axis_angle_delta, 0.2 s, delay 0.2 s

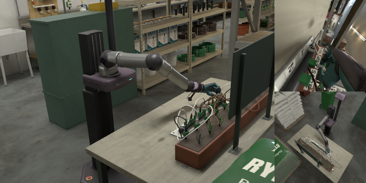R 643 435 74, 92 13 -36, -13 99 4, 0, tips 16 36 105, 19 58 108, 6 45 63, -10 43 56, -22 42 51. Base. Camera 1397 -1200 845, -63 68 -38, 75 66 -6

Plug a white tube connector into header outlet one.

position: -0.3 -0.1 -1.0; rotation: 0.99 -0.10 0.04 0.5; thumb: 0.4 1.5 -0.9; index: 0.3 -1.5 -1.0; middle: 0.0 0.0 0.0; ring: 0.0 -0.1 0.0; little: 0.0 0.0 0.0
base: 0.0 0.0 0.0
